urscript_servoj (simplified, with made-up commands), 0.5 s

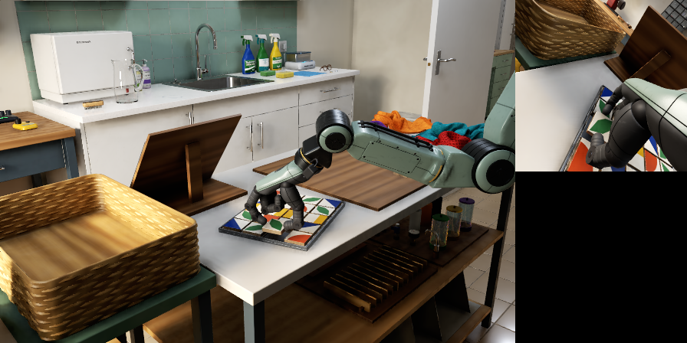R joints -63 17 94 -19 -79 30, 398 514 28, 0 0 -100, 85 52 0, 26, tips 22 25 129, 22 86 131, 8 54 76, -13 52 67. Torso joints 673. Base. Camera -402 1028 488, 82 -48 -32, -51 -86 -2
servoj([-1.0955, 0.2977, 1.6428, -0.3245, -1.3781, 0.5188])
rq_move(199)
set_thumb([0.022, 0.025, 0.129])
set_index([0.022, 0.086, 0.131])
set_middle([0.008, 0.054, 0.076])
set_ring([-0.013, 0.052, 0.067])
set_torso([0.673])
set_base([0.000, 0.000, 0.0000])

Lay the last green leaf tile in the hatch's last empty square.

servoj([-1.0929, 0.2878, 1.6350, -0.3140, -1.3534, 0.5055])
rq_move(233)
set_thumb([0.022, 0.031, 0.127])
set_index([0.023, 0.078, 0.128])
